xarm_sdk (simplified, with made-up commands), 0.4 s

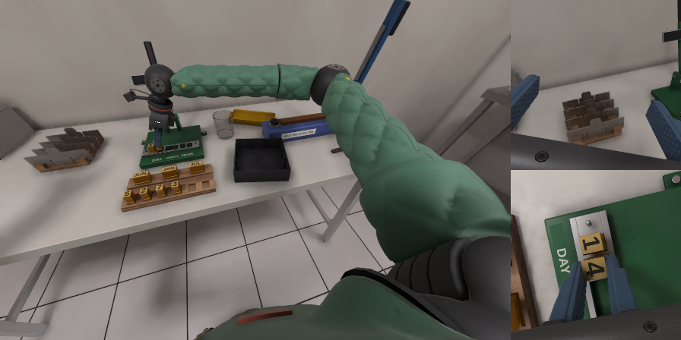R 734 143 70, 1 39 -92, 100 -4 0, 21. L 601 511 308, 94 -28 -18, -32 -90 -30, 110. Base. Camera 139 -23 427, 67 -23 -70, -32 -95 1
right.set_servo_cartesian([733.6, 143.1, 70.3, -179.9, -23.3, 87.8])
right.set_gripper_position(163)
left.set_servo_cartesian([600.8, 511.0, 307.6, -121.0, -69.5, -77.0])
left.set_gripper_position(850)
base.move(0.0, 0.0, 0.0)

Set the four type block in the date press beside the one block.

right.set_servo_cartesian([733.3, 142.9, 56.0, -179.9, -23.3, 87.8])
right.set_gripper_position(0)
left.set_servo_cartesian([600.8, 510.8, 307.7, -120.8, -69.4, -77.2])
